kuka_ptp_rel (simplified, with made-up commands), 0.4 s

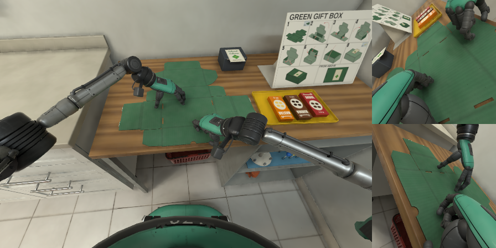R joints 31 53 -55 127 33 -52 24, 396 -69 2, 8 7 -99, 74 67 11, 35, tips 17 12 109, 15 81 110, 6 44 74, -10 40 66, -22 39 60. L joints 61 31 -60 74 87 -63 -52, 555 71 15, 3 -3 -100, -18 98 -3, 96, tips 15 12 123, 21 -106 124, 4 -107 125, -13 -107 122, -28 -104 102. Torso joints 257. Base. Head 0 49. Camera 118 0 480, 58 0 -82, 0 -100 0

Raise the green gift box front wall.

R: PTP_REL {A1 0.45, A2 -0.07, A3 0.19, A4 -0.14, A5 0.67, A6 -0.26, A7 -0.31}
R: GRIP(34.3)
R: SET_thumb({thumb_x -0.9, thumb_y 0.3, thumb_z 0.2})
L: PTP_REL {A1 0.01, A2 -0.04, A3 0.01, A4 -0.09, A5 0.02, A6 -0.02, A7 -0.05}
